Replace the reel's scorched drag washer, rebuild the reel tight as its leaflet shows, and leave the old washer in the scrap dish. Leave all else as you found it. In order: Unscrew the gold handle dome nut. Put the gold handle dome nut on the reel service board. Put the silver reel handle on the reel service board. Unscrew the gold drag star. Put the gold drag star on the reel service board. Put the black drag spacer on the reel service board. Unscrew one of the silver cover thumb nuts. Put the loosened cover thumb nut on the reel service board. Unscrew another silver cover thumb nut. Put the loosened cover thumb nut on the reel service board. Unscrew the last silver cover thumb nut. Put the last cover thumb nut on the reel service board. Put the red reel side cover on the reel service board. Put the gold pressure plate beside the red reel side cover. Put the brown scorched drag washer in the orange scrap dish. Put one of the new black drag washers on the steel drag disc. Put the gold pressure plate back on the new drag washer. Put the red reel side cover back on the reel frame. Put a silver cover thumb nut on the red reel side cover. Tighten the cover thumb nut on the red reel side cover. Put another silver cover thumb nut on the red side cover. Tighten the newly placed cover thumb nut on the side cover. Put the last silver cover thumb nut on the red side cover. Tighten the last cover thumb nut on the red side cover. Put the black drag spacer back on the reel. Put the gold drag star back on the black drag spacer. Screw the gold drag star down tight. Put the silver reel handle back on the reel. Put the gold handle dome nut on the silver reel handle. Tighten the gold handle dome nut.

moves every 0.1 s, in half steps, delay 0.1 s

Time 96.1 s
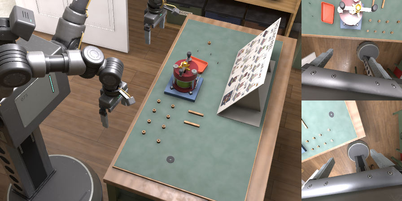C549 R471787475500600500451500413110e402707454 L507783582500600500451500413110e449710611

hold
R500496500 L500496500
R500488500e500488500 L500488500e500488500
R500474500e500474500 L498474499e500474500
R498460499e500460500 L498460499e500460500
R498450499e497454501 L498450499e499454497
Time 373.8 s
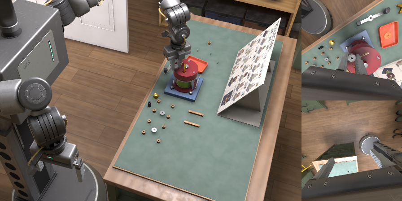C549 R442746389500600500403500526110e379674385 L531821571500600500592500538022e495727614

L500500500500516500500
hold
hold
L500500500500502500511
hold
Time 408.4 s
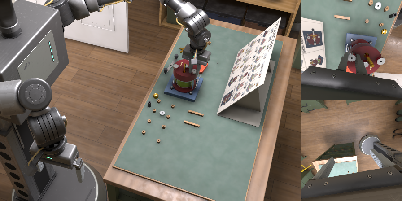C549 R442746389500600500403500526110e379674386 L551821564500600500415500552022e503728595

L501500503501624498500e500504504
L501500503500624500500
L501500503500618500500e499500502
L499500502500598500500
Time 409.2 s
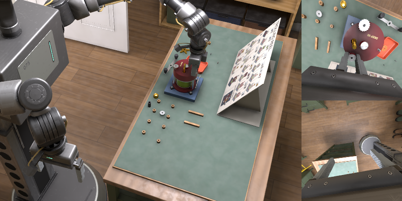C549 R442746389500600500403500526110e379674386 L551821564500600500521500598022e503728595

hold
hold
hold
L500500500500518500500
L499500502500538500500e501502498
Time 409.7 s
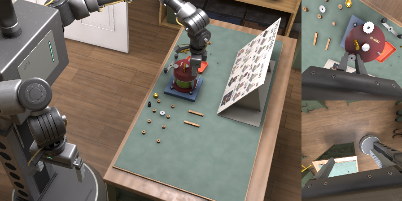C549 R442746389500600500403500526110e379674386 L551821564500600500513500599022e503728595

L499500502500550500500
L499500502500552500500
L501500503500554500500e501498498
L502500501500550500500e501508503
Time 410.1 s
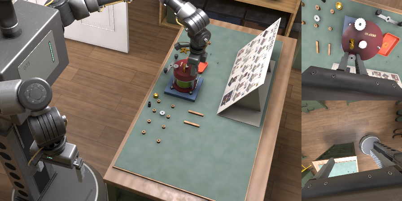C549 R442746389500600500403500526110e379674386 L551821564500600500544500590022e503728595

L502500501501534498500
hold
L499500502
hold
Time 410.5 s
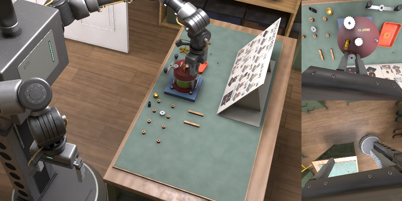C549 R442746389500600500403500526110e379674386 L552821564500600500560500580022e503729595

hold
L499500502500502500510
hold
hold
hold
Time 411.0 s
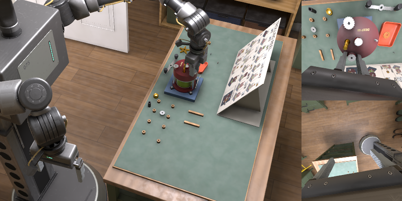C549 R442746389500600500403500526110e379674386 L551821564500600500560500580032e503729595

L500488500
L500466500
L495442496500478500500
L489424490500440500500
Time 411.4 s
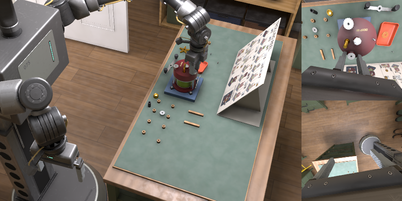C549 R442746389500600500403500526110e379674386 L552817564500600500560500580032e502727596

L477428478500408500500e490460502
L459448460500394500500e493470501
L446478445501390503500e497492501
L442506441499390502500e504516502
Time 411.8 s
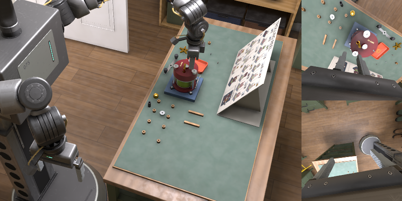C549 R442745389500600500403500526110e379674386 L546804559501600500502500600032e501720597

L444528442500386500500e505514494
L444542446500386500500e506504483
L446548447499386502500e509508478
L447554450499386502500e512528479
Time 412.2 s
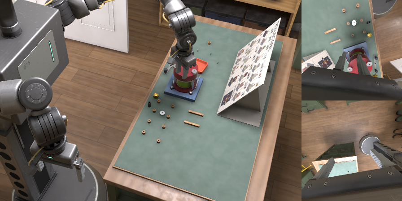C549 R442746389500600500403500526110e379674386 L535810547501600500432500573032e501722596

L451560450500384500500e514534476
L454568453500380500500e514536471
L458572458498380499500e514548471
L460576463498382499500e513560477
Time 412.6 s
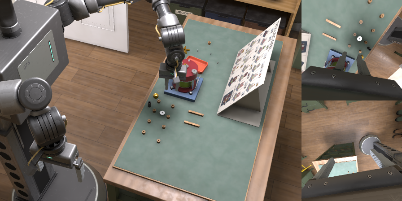C549 R442746389500600500403500526110e379674386 L525823538500600501400500502032e504728590

L466578468499388502500e511568477
L473582474499402502500e509566476
L481580480500424500500
L488566488498458499500
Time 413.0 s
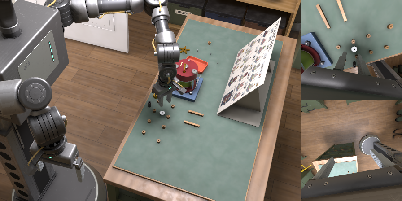C549 R442745389500600500403500526110e379674386 L518840531500600500427500432032e507744584

L494548495
L497522501
hold
hold
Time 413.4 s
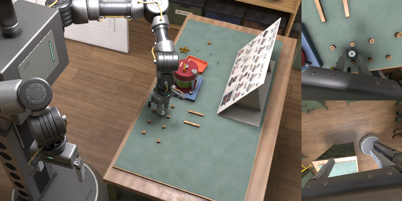C549 R442746389500600500403500526110e379674386 L517847530500600500432500427032e507748583

L500500500
hold
L500514500
L500530500
L499538502
